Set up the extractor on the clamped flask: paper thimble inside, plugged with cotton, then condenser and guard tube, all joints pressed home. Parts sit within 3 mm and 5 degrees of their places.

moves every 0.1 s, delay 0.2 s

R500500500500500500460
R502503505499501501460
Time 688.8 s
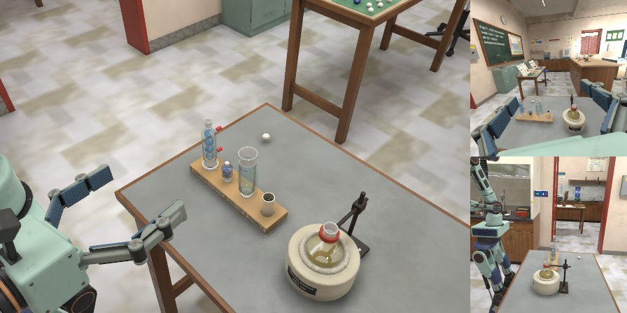C545 R469606337561507579578480441138e394532327

R506508514498501503460
R511515527496502506460
R515520537494504509460
R517522544491505512463
R518522546490506514500
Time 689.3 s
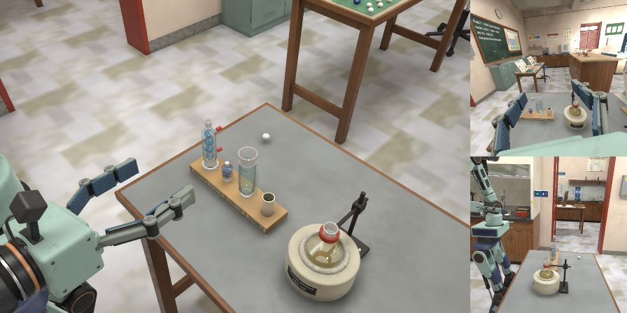C545 R472610345562514577578482440099e395531331

R517521544490506515500
R516520543490506515500
R516520541489506515500
R516519540489506515500
R515518540490507515500
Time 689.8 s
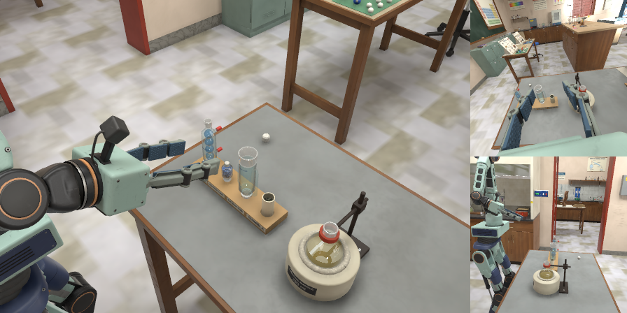C545 R481622369562543566575491435070e393525356

R515518540490507514500e489502529
R515520540490506514500e496501516
R515521538490506515500
R513518533491506513500
R511514526493504509500
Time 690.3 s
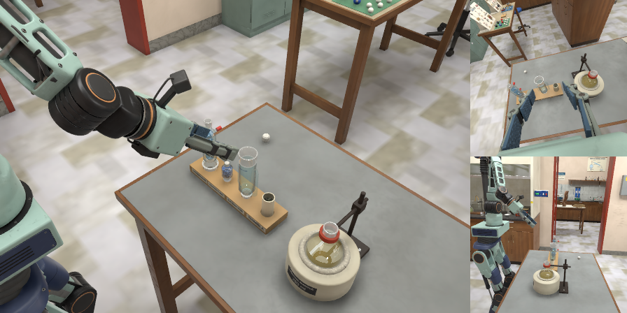C545 R488633391552571548570497428070e388525372

R508511520495503507500
R508509517496503506500
R509510518496503506500
R510512519496503506500
R510515520496503506500
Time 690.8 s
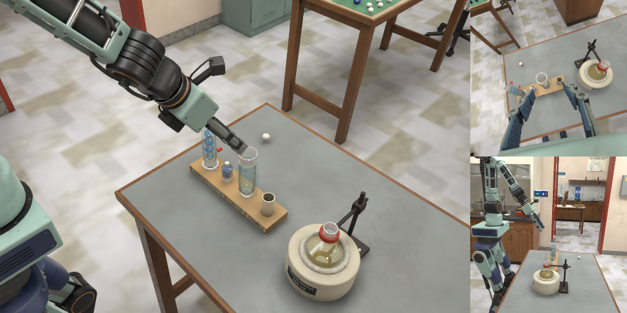C545 R493641403542584535565499424070e397525362

R509516519496503506500
R509518518496503506500
R511524518495503506500
R512529518495503507500
R510526514496503505500
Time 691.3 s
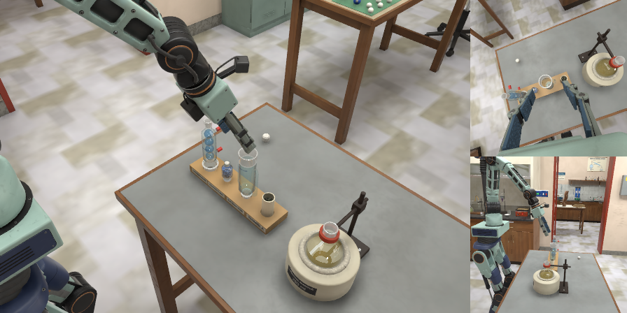C545 R498650414533590526561500421070e414529361

R506519508e513507523
R503510503e505503512
R501503500e501501503
Re499500500
hold
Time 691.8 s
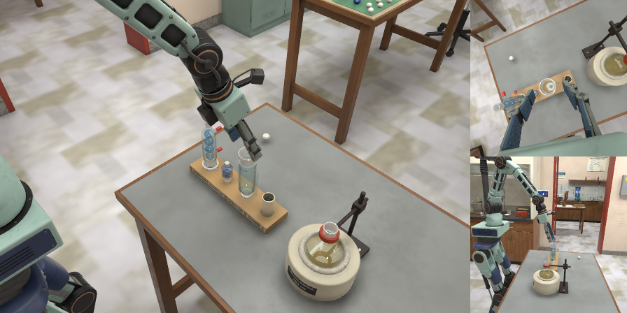C545 R502660419529594521559500419070e426534372

hold
R500505501
R500513502e506504508
R501520504e511507513
R503524505500500500494e515510514
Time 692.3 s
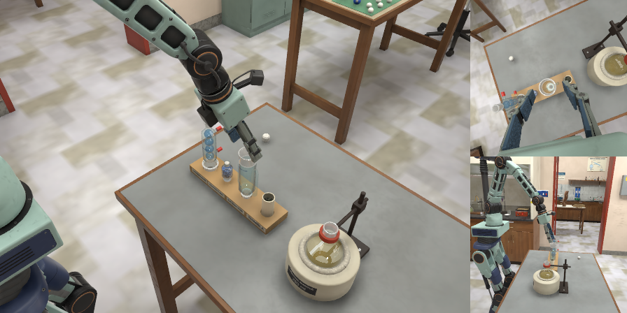C545 R501662419529593521559500419070e427534372

R505522504e515510512
R505517503e512509509
R503509502e506505505
Re502502502
hold
